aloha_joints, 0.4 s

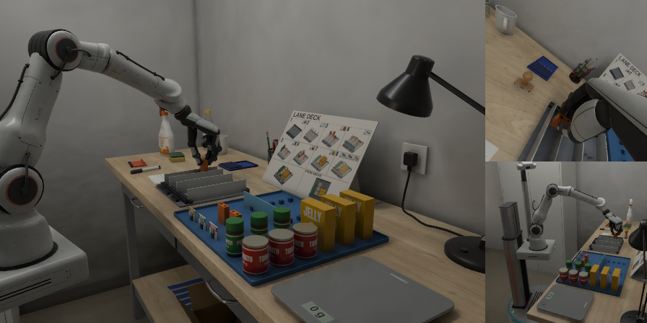R joints -12 21 93 -40 41 36, 737 101 92, 1 -1 -100, 96 -27 1, 11, tips 22 49 177, 33 82 178, 9 81 178, -14 61 79, -31 60 72. Torso joints 475. Base. Camera -159 -1023 423, 68 70 -23, 71 -70 -2
[-0.213, 0.359, 1.628, -0.700, 0.723, 0.633, 0.08, 0.022, 0.049, 0.177, 0.033, 0.082, 0.178, 0.009, 0.081, 0.178, -0.014, 0.061, 0.079, -0.031, 0.060, 0.072, 0.475, 0.000, 0.000, 0.000]

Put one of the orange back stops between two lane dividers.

[-0.208, 0.366, 1.637, -0.688, 0.687, 0.633, 0.00, 0.023, 0.065, 0.172, 0.033, 0.075, 0.176, 0.008, 0.074, 0.175, -0.015, 0.061, 0.079, -0.031, 0.060, 0.072, 0.475, 0.000, 0.000, 0.000]
